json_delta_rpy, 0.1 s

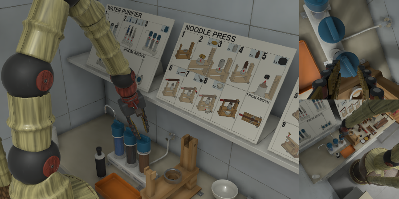R 495 170 273, 29 3 -96, 93 -23 27, 32. Camera -119 -680 992, 54 69 -48, 79 -61 -1

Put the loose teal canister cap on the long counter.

{"arm": {"position": {"x": 1.0, "y": 0.3, "z": -0.3}, "rotation": {"roll": 3.2, "pitch": 0.5, "yaw": -11.6}}}
